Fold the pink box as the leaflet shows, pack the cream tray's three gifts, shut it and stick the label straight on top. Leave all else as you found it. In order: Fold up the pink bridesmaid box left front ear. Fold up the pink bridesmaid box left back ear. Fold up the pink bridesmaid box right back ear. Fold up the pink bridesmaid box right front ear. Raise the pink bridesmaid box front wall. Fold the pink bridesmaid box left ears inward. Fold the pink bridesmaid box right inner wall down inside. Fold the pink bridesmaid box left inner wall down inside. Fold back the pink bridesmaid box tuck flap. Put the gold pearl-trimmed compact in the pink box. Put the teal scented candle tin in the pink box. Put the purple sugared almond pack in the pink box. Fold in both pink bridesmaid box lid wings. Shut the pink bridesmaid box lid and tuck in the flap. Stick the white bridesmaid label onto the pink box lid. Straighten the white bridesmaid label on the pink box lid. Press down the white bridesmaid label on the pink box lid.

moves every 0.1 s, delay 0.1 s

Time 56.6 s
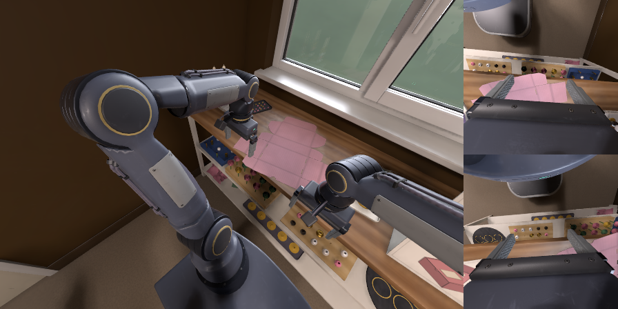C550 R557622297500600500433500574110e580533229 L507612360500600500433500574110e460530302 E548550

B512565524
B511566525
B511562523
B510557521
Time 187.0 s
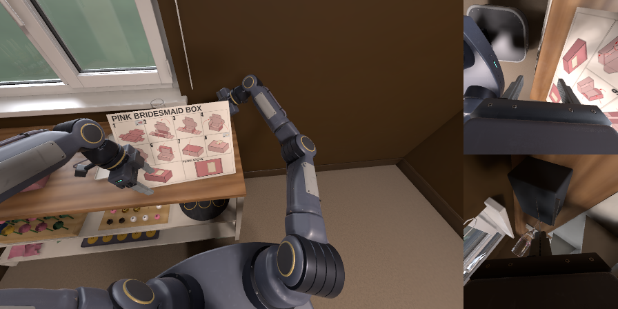C550 R475617416421561502542557430000e559608350 L436616324530595507476500597070e404537246 E486550

R541484499504505499500
R551489496505505499500
R556493495505505498500
R553493494505505498500
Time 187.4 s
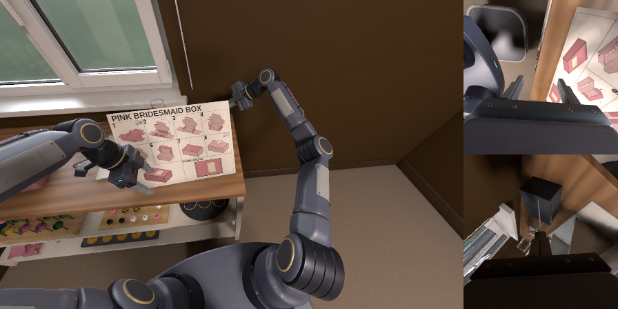C550 R490611416422562510539560430000e571605347 L436616324530595507476500597070e404537246 E486550

R552493492505505498500e540504481
R549494490504505498500
R543494485503506498500
R535494479503506498500
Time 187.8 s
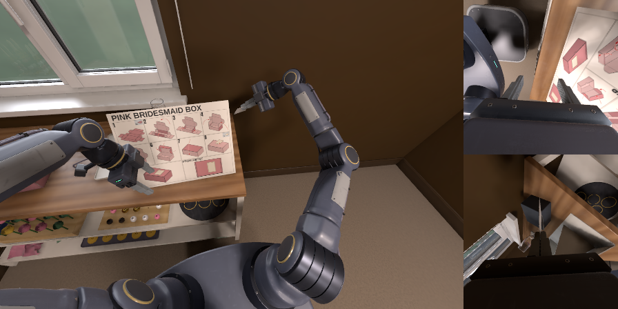C550 R512608413425563520535564432000e588606339 L436616324530595507476500597070e404537246 E486550

R528494471502506497500e533499475
R520494466501506497500e529498475
R511494460500506496500e528494472
R505495454500507496500e527492470
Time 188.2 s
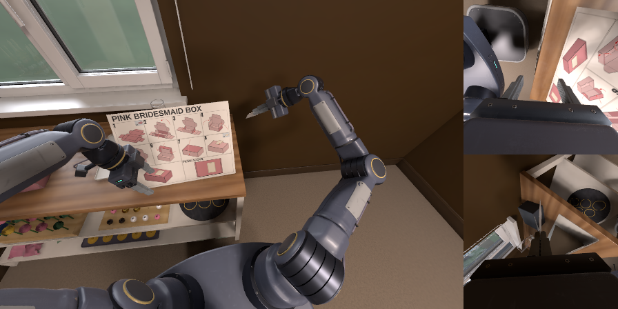C550 R525606401431565530531565430000e602605328 L436616324530595507476500597070e404537246 E486550

R499494449499507496500e524487470
R496495445498507496500e521484470
R494494444498507496500e517480471
R494495444498507496500e514479472
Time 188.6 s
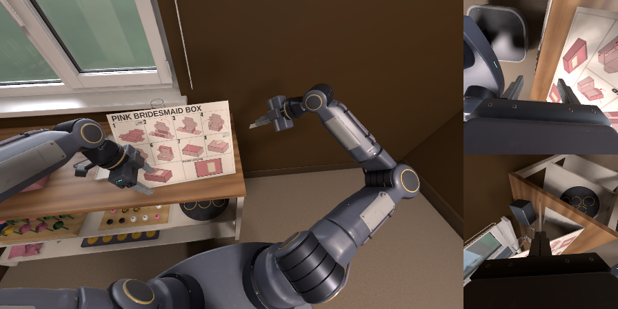C550 R525604380438570536527562427000e613600315 L436616324530595507476500597070e404537246 E486550

R494495445498507496500e511479474
R495495446498507497500
R495495449498506497500
R495495453498505497500
